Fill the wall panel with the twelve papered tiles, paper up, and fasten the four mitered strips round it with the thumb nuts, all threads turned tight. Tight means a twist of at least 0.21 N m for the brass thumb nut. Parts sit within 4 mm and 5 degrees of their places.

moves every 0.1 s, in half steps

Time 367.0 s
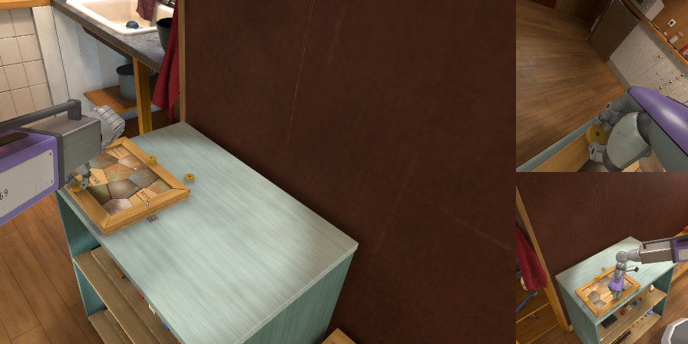C536 R402666446501600498410501544020t513528622i524564623m506563622r492529570l484530560e425608414

R499496497504624500500r500499496
R499496497504616500500t505514496r500499496l500500498
R499496497503608499500
R499496497503598499500
R496496498503594499500r500500497
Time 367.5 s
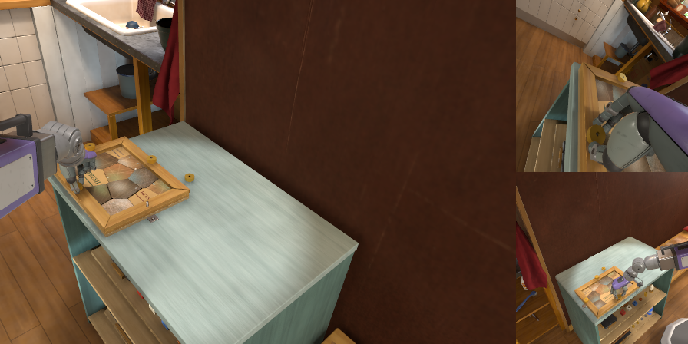C536 R402666446500600499486501599020t514529622i524565623m506563623r492528566l484530557e410607396

R496498498503592499500
R498496499503598499500
R498496499503604499500
R499496502501614498500
R499496502501626498500
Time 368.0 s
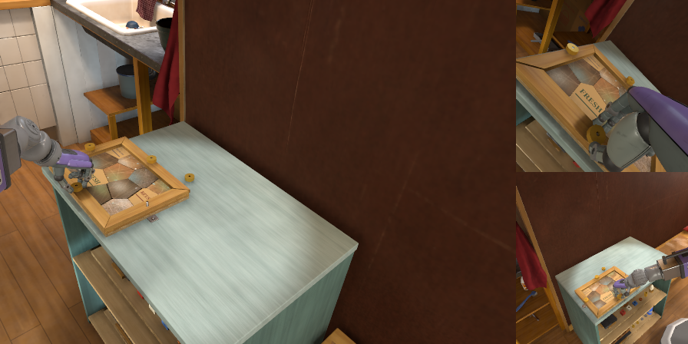C536 R402666446499600500565501576020t513529622i524565623m506563623r492528565l483531556e392608399

R499496502501630498500
R499496502499632497500
R499496502499632497500t507514496i498493498r500501498
R500496500499632497500
R500496500498632499500
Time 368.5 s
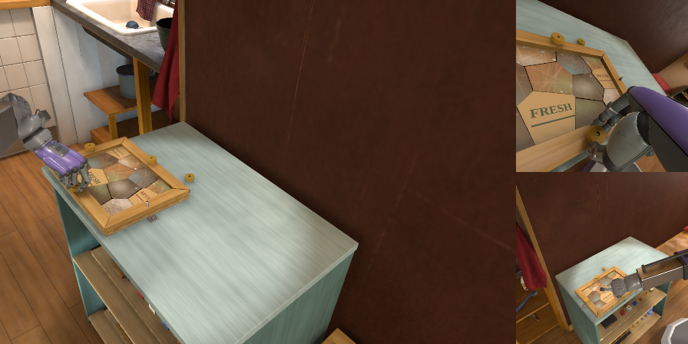C536 R402666445500600501597501474020t514529622i523565623m506563623r492528564l483531556e380609424

R502496501497632501500
R502496501497632501500
R502496501498620499500
R502494501498578499500
Rt503513496i499491498
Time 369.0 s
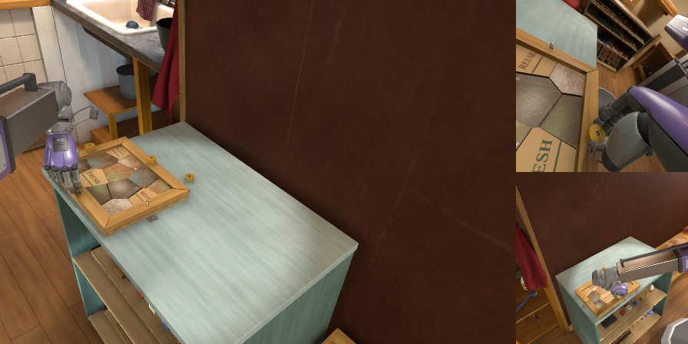C536 R401666446501600501532500405020t516529622i523566623m506563623r493529564l483531556e392610446

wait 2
Rt502509498i499494499m500497499
R504496500t501503500i500498500m500499500r500500499
R504496500500498500500t500499500i500501500m500501500r500500501
R503496499500490500500r499500500
R503498499500448500500i500501500m500501500r500500499
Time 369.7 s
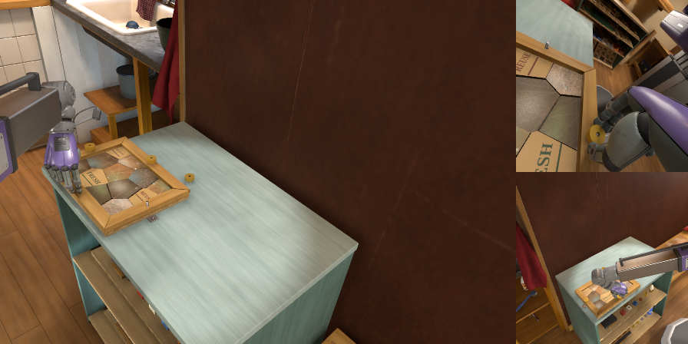C536 R402666446500600500532500405023t514527622i523567623m506565623r493529565l483530557e392610446

R502500501500402500500t501499500i500501500m500501500r500500499
R500498500500374500500t501497500i500504500m500503500
R500498500501370498500t500495500i500505500m500507500r500500503l500500505
R501498498501370498500t500496500i500504500m500506499r499501506
R501498498501368498500t500498500i500501500m500504500l499501510
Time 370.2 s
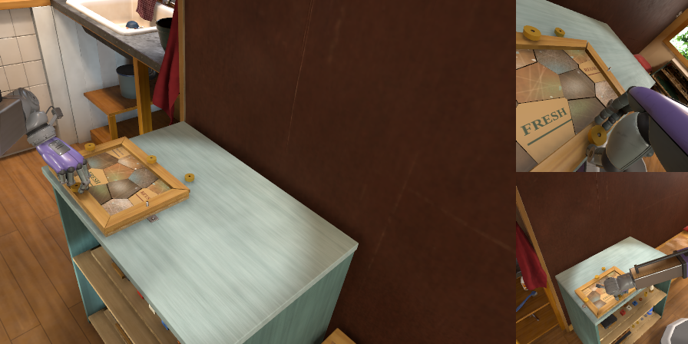C536 R402666446500600500596500473033t515523622i523572623m506571623r493529568l483530560e380609426

R501498498500368500500m500501500r499503506l499501506
R501498498502370501500r499502505
R501498498502368501500r500501503l500501502
R499498497504372502500t500501500r500501503l500501502
R501496498504380502500l500501502
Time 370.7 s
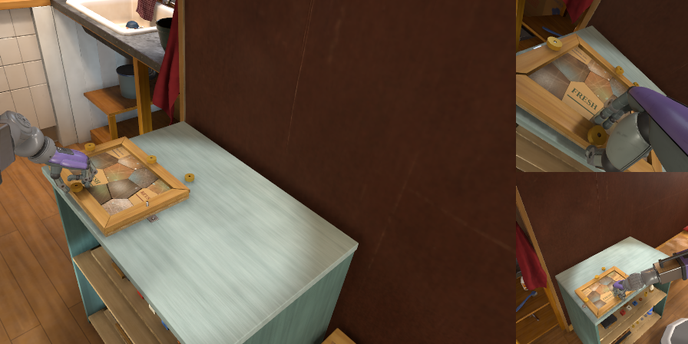C536 R402666446500600498566501575034t515523622i523571623m506572623r492531575l482532566e391608400

R501496498504394502500r500500503l500501505
R501498498501402503500
R503498499501408503500
R504498502501408503500
R502498501501408503500
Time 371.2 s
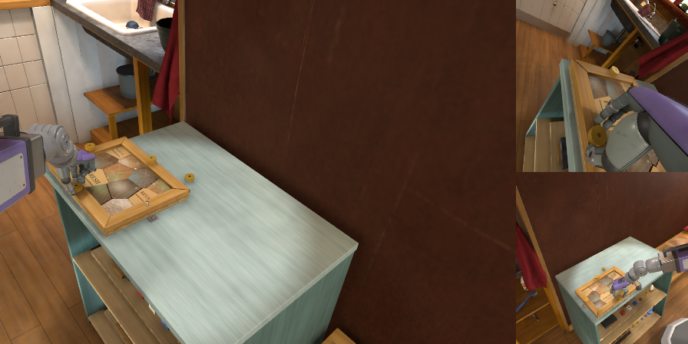C536 R402666446502600499487501599033t515524622i523571623m506572623r492531579l482532571e409608395

R500498500501400503500
R500496500500392504500
R500496500500382504500
R500496500498374504500
R500496500498368504500
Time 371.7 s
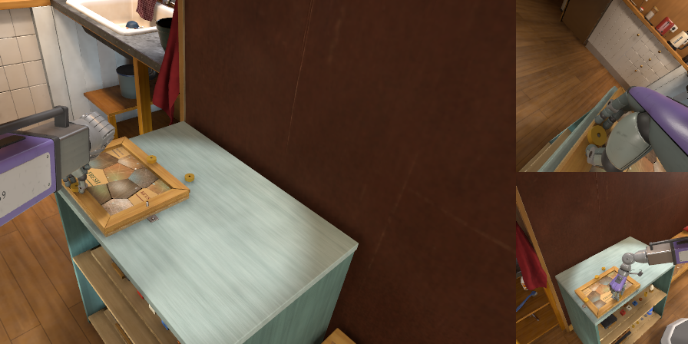C536 R401666446502600501412501547033t515524622i523571623m506572623r492531579l482532571e424608411

R501496498497370503500
R503496499497368503500
R503496499497368501500
R500498500496366500500
R500496500496368500500
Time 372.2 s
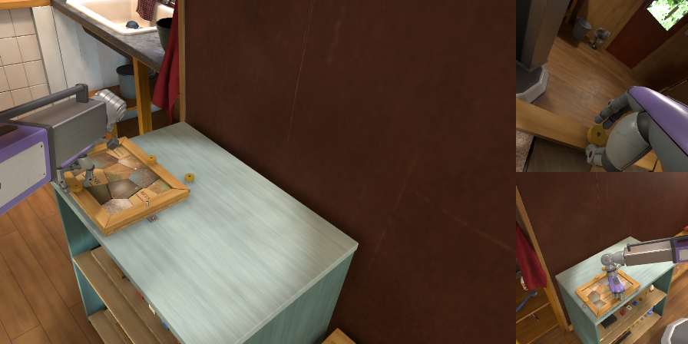C536 R402666446501600502419501441033t515524622i523571623m506572623r492531579l482532571e420609439

R500496500496370498500
R501496498498376499500
R499496497496420498500
R499496497496464498500
hold
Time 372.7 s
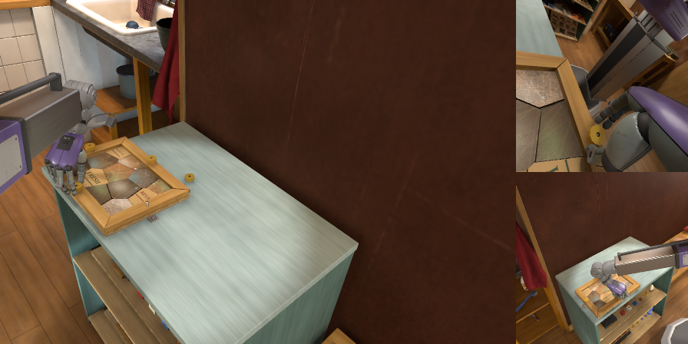C536 R402666446500600500487500401033t515524622i523571623m506572623r492531579l482532571e403610449

R500498500
hold
Rt500504500i500496500m500496500
R501498498500502500500t500506500i500494500m500495500
Ri500494500m500494500
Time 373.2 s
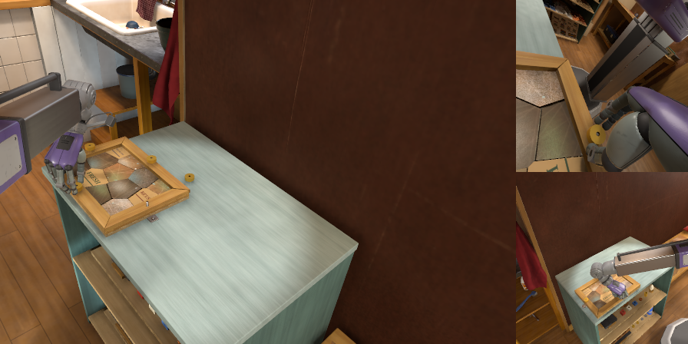C536 R402666446500600500487500401027t515527622i523568623m506569623r492531579l482532571e403610449

R502498496500504500500t500505500i500494500m500494500
Rt500500499i500499500m500495500
Rm500494500
R501500498502528501500t501514496i499492499m500495498r500500498l501500499
R500500500502576501500t503526491i498486497m500490495r500499496l501499496
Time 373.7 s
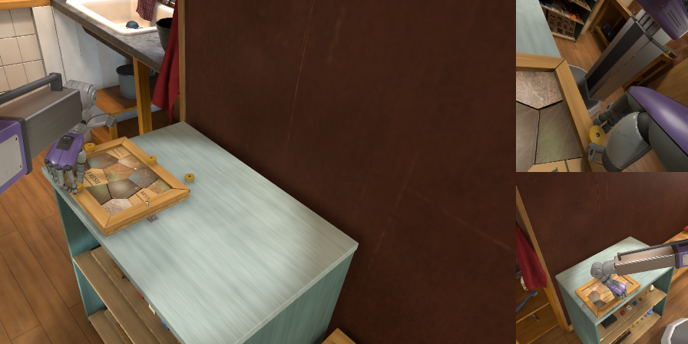C536 R401666446500600500480500402022t515527622i523565623m506563624r492531578l482532571e405610449

R503498499500614500500t503528489i498485496m500490494l502499496
R501498498499628502500t505529488i498485496m500488494r500499496l502499496
R499498497501634503500t507531486i498483495m499486494r500499496l502500496
R499496497502634501500t508532485i498482495m499486494r500499496l501499496
R498496499502632501500r500499496l501499496
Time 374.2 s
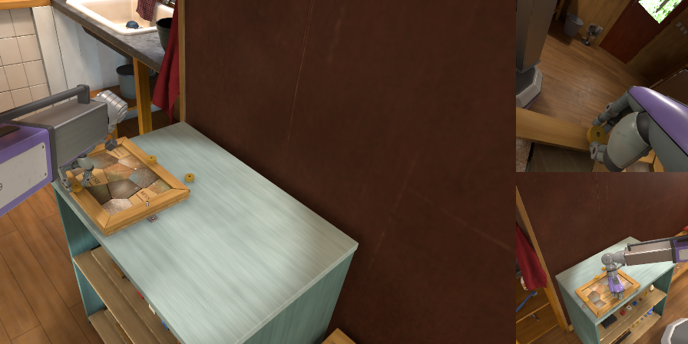C536 R402666446501600500405501468018t512530622i525563623m506562622r492530573l484531564e424609434

R498498499502630501500t509533485r500499496l500499496
R499498497502634501500
R499498497502634501500r500499496l500500497
R499498497504628502500t510533484r500499496
R499498497504618500500
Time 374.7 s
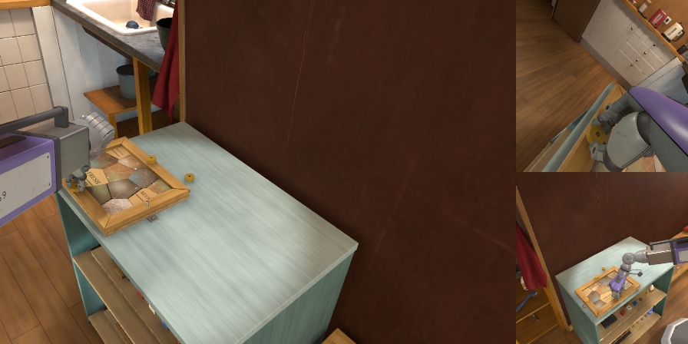C536 R402666446500600499429501571018t512530622i525563623m506562622r492528568l483530559e422608406

R498496499503610499500r500500496l500501498
R496496498503602499500
R496498498503596499500
R496498498503594499500t510533484i495482494r500501497
R497498501503594499500
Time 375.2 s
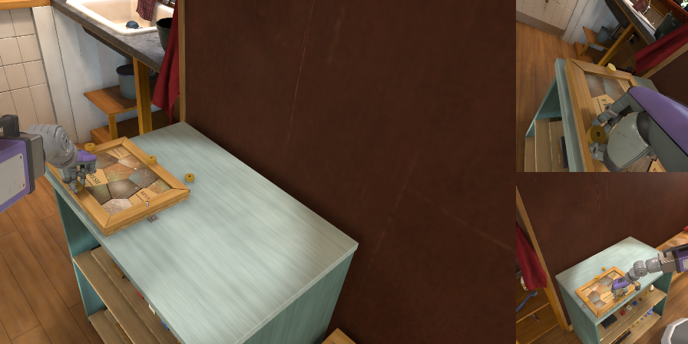C536 R402666446500600499508501600018t511530622i525563623m506563622r492529565l483531556e405608394

R497496501503598499500t513533484
R499496502503590499500
R499496502501576498500
R499496502501562498500
R499496502501556498500
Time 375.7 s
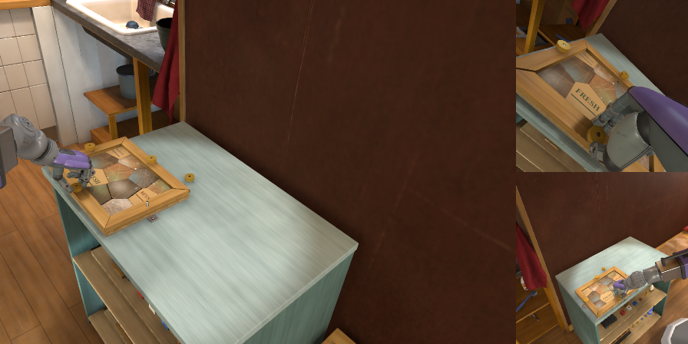C536 R402666446499600500570501572018t512530622i523564623m505562622r492529564l483531556e390608400

R499496502501556498500
R501496503501556498500t513533484
R501496503500548500500
R501496503500534500500
R501496503500524500500t515533483
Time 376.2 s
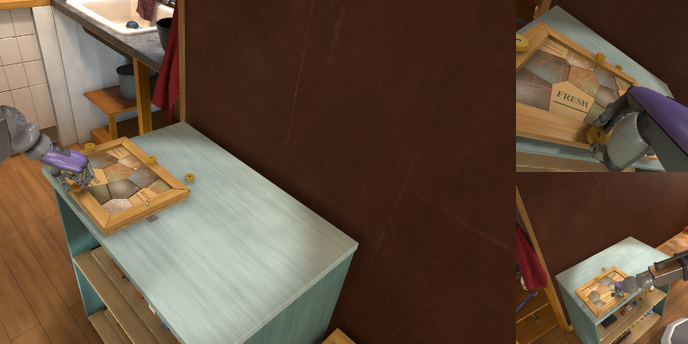C536 R402666446500600500592500539018t511530622i523563623m506563622r492529564l483531556e384609408

R501496503501520498500
R501496503500520500500
R501496503500520500500
R502496501500520500500t517534483
R502496501501520498500
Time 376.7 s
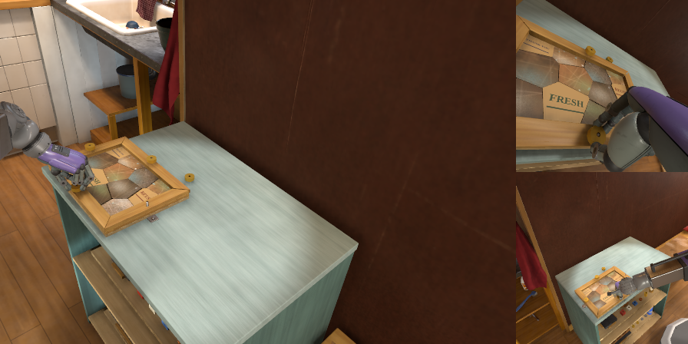C536 R402666446500600500597500524018t511530622i523563623m506563622r492529564l483531556e382609412

R501496503500520500500
R501496503500520500500
R501496503500520500500
R501498498500494500500t518534482
hold
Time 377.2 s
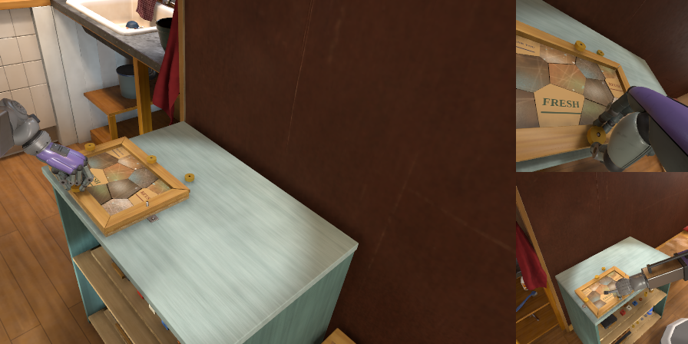C536 R402666446500600500599500514018t511530622i523563623m506563623r492529564l483531556e381609415

hold
hold
hold
R501498498500500500500
hold
hold
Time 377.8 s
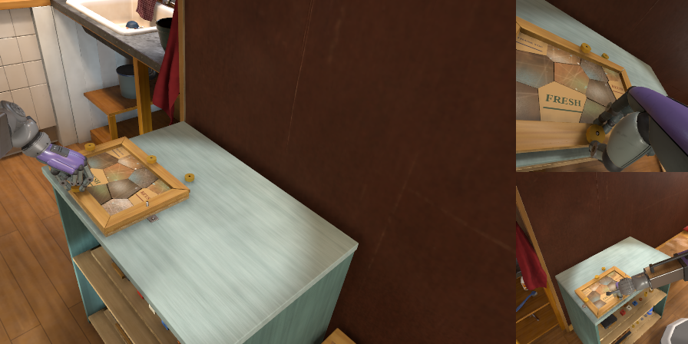C536 R402666445500600499598500519018t514530622i523564623m506563622r492529564l483531556e381609413

R502498501t516533483i497479494
R501498498500500500500
hold
hold
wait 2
R502498501502504501500t509518494i498489498m500493497
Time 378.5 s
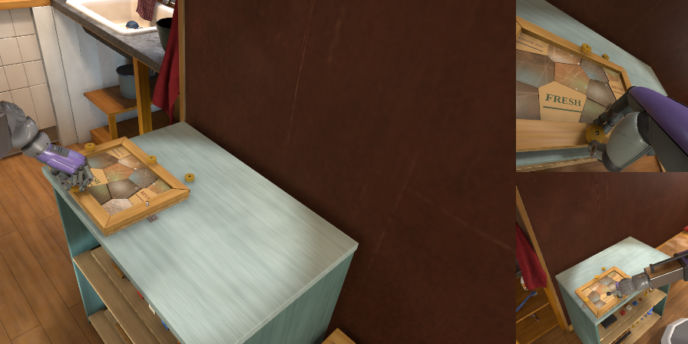C536 R402666445500600500598500520018t514530622i523564623m506562622r492529564l483531556e381609412

R503498503502506501500t499500500i500499500m500499500r500500501
Rt500499500i500501500m500501500r500501500
R501498503r500500499
Rt503500499i500502500m500501499r500500499
Ri500502500m500501500
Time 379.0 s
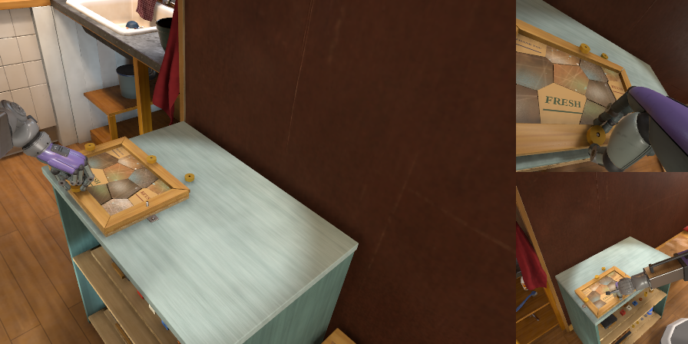C536 R402666446500600500598500518024t513527622i524566623m506565622r493529564l483531556e382609413

Rt503497499i500505500m500505500r500500501l500500501
Rt503494500i500509500m500510500r499500503l500500502
Rt503492500m500511500r499499507l500500508
R501498498t501495500i500504499m500506500r499501509l500501511
Rt500499500m500501500l500500506
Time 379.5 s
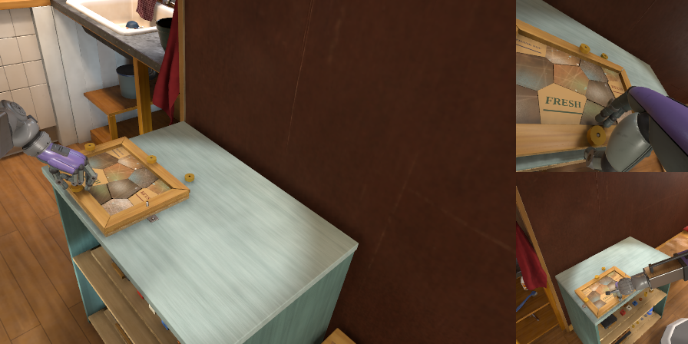C536 R402666446500600500598500518040t516519621i524574623m506575623r492529573l483531564e382609413

R501486498t499502500r500502505l500500505
R504464500500498500500r500501503l500500504
R523454508500484500500r500501503
R554462521500462500500
R583478534500440500500l500501502
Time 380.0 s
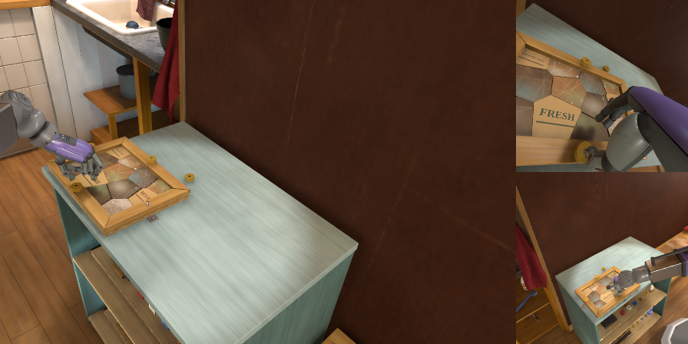C536 R408659449500600500594500534038t515521621i524574622m506574622r492531577l482531569e386603412

R603490544500426500500
R610496547502420501500
R612498548502418501500l500501501
R613498546503418499500
R615500547503418499500
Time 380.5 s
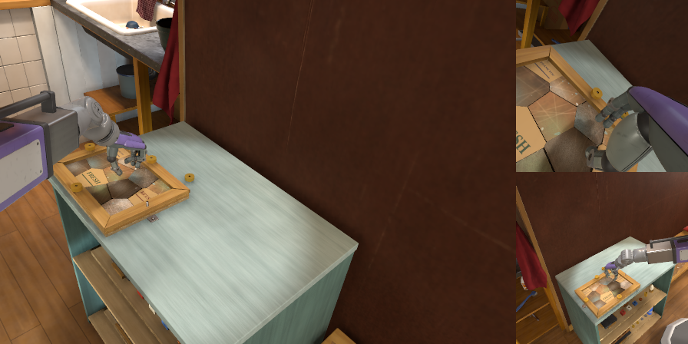C536 R435658461500600499551501586038t515521621i524574622m506574622r492531578l482532570e418602410

R617500548503418499500l500500501
R614498549504420502500
R612498548504422502500
R605500545504426500500
R590508539503436499500
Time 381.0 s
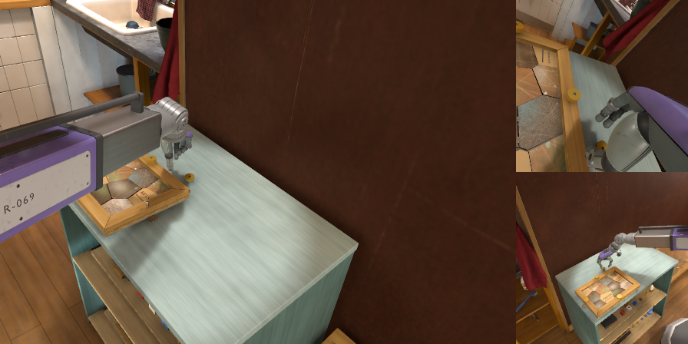C536 R461659472500600500488500599038t515521621i524574622m506574622r492531578l482532570e456603421

R572520531502448501500
R550532519502462501500
R528536510502478501500
R512528503500490500500
R504514500
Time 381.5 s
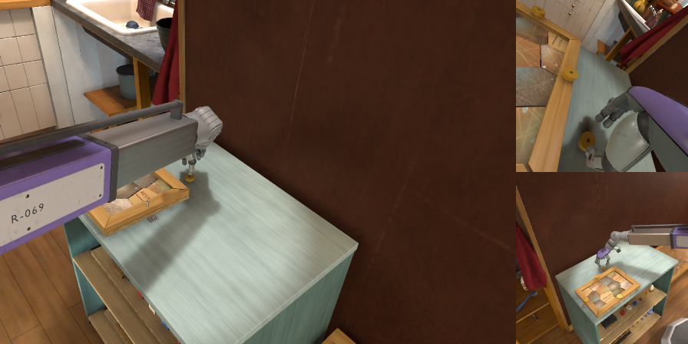C536 R471666477500600500465500594038t515521621i524574622m506574622r492531578l482532570e474610429

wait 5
R499496497
hold
hold
hold
R499520497
R498540499
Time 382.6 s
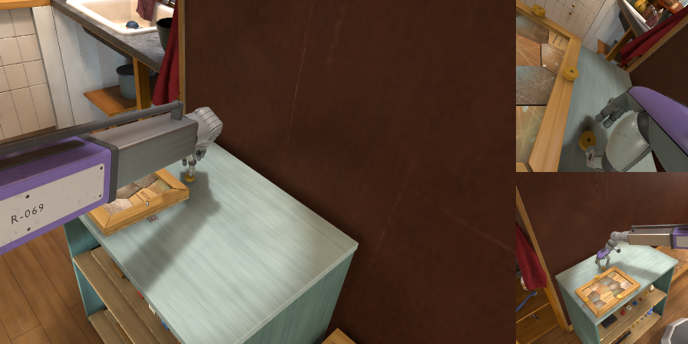C536 R471667477500600500465500594038t515521621i524574622m506574622r492531578l482532570e474611429

R500542500
R501528498
R501512498
hold
hold
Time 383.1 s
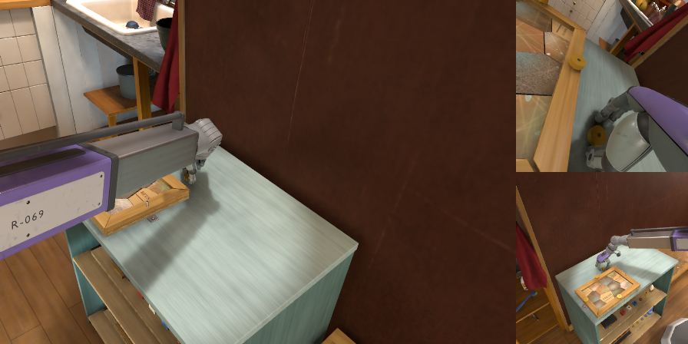C536 R471674477500600500465500594038t515521621i524574622m506574622r492531578l482532570e474617430

hold
Rt500502500i500499500m500497500
Rt500504500i500497500m500496500
hold
Rt500504500i500497500m500496500
Rm500496500
Rt500503500i500498500m500496500
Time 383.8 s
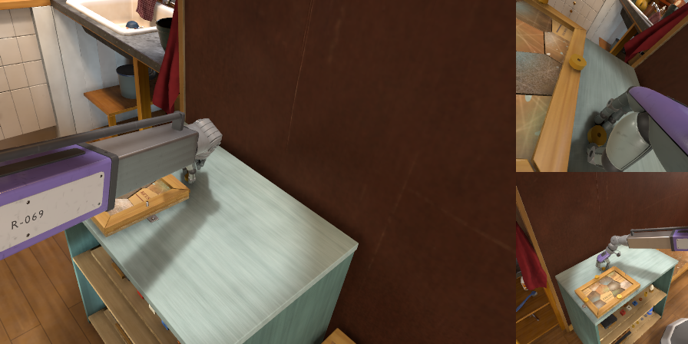C536 R471674477500600500465500594029t515526622i523570622m506569622r492531578l482532570e474617430

Rt500503500i500498500m500496500
Rt500503500m500496500
Rt500499500i500498500m500498500
Rm500501500
Ri500498500
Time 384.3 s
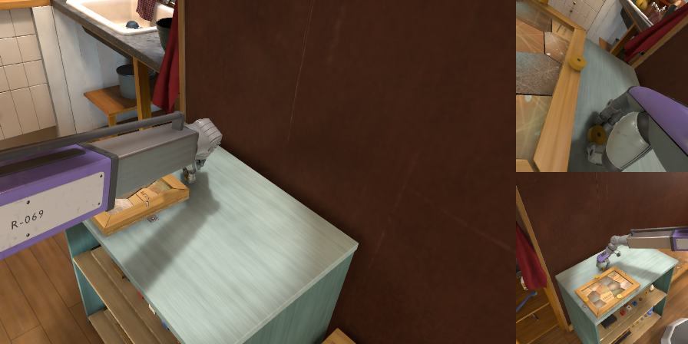C536 R471674477500600500465500594026t515526622i523568622m506566623r492531578l482532570e474617430

hold
Ri500498500
hold
Ri500498500
Ri500498500
Ri500498500
Ri500497500
hold
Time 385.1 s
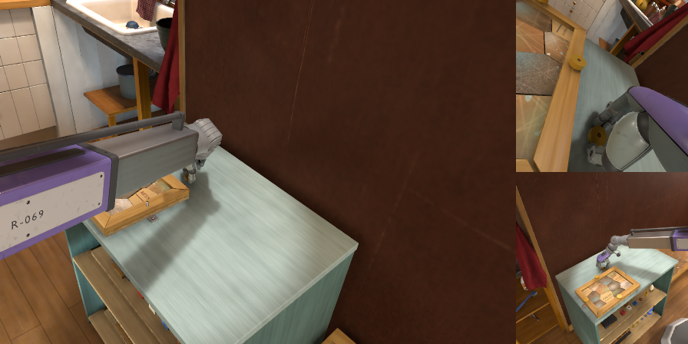C536 R471674477500600500465500594025t515526622i524564623m506567623r492531578l482532570e474617430

Ri500499500
Rt500507499m500497499r500500499l501500499
Rt501510498i499498500m500495499r500499496l502499496
Rm500496499
Rt501509498i499495499m500495499r500499496l502499496
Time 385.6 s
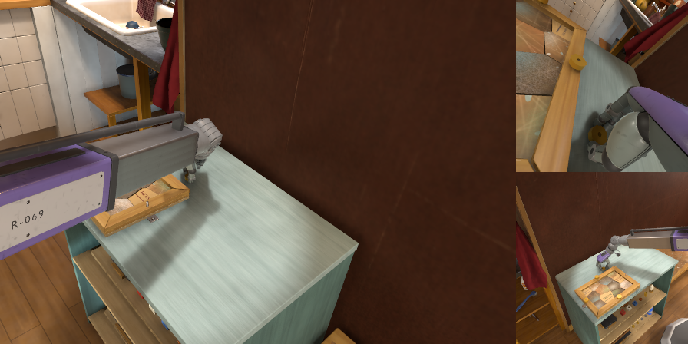C536 R471674477500600500465500594022t516528622i523565623m506566623r492531575l483531567e474617430

Rt501510497i499493498m500494498r500499496l502499496
Rt501512496i499492498m500493497r500499496l501499496
Rt501513496r500499496l501499496
R499494497t501514496m500493498r500499496l501500497
R499472497501498498500t501515496r500499496l501500497
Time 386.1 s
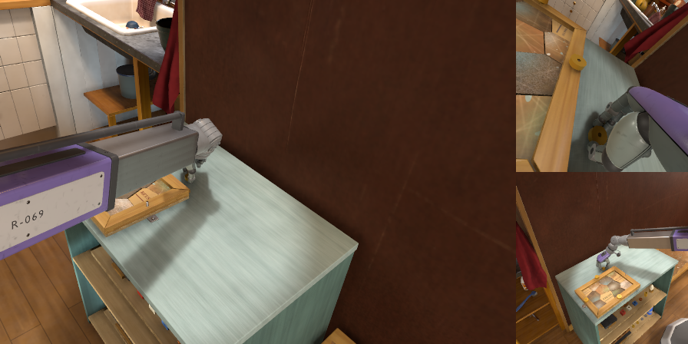C536 R470674477500600500465500594021t516528622i523563623m506565622r492529570l484530561e474617430

R500448496i499492498r500499496
R498424490500488500500t501515495m500492497r500499496l500500498
R492420483500476500500t501516495i499491498m500491497r500499496
R485438470500452500500t501518494i499490498m499490496r500500496l500501499
R478470456500432500500l500501499
